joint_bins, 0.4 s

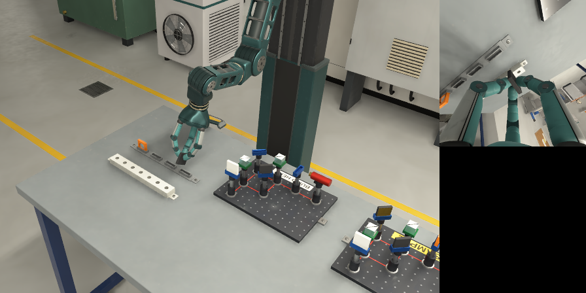R joints -5 16 89 -14 -111 -20, 533 16 951, 52 4 -85, 77 41 49, 8, tips 0 -12 151, 13 7 153, -9 5 152. Torso joints 832. Base. Camera 1305 788 1768, -63 -51 -59, -64 77 2

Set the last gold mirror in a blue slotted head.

120 122 140 94 129 74 0 128 128 128 128 128 128 128 128 128 128 128 128 128
